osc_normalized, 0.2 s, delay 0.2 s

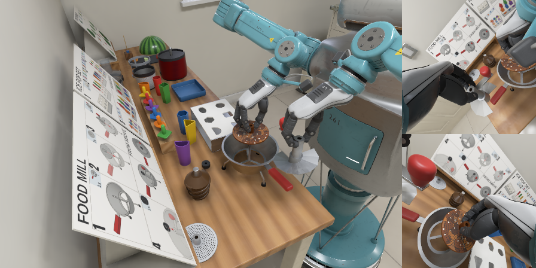R 438 -120 962, 0 0 -100, 97 -25 0, 11, tips 15 32 124, 24 57 126, 6 59 125. L 433 52 1032, 0 0 -100, -97 25 0, 13, tips 16 -33 125, 24 -60 125, 7 -61 126. Base. Camera 799 338 1404, -31 -71 -63, -89 45 -8

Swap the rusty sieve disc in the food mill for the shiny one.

[0.000, -0.013, -0.002, 0.000, 0.000, 0.000, 1.00, 0.000, 0.007, 0.001, 0.000, 0.000, 0.000, 0.000, 0.000, 0.000, 0.000, 0.000, 0.000, 0.000, 0.000, 0.000, 1.00, 0.000, 0.000, 0.000, 0.000, 0.000, 0.000, 0.000, 0.000, 0.000, 0.000, 0.000, 0.000]
